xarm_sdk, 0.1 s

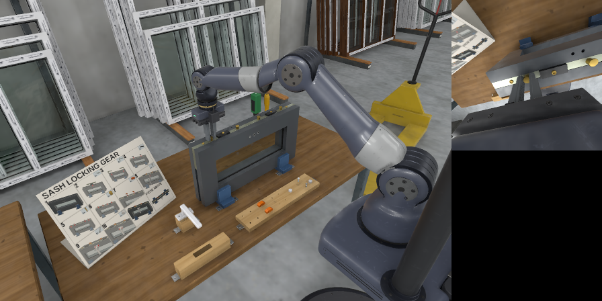R 657 182 1048, 0 0 -100, 1 -100 0, 13. Base. Camera -145 659 1629, 68 -46 -57, -59 -81 -6
arm.set_servo_cartesian([656.9, 182.0, 1047.7, -179.9, -0.2, 0.7])
arm.set_gripper_position(103)
base.move(0.0, 0.0, 0.0)

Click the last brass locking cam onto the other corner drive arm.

arm.set_servo_cartesian([655.5, 180.7, 1031.6, -180.0, 0.2, 0.7])
arm.set_gripper_position(3)
base.move(0.1, -0.2, 0.0)
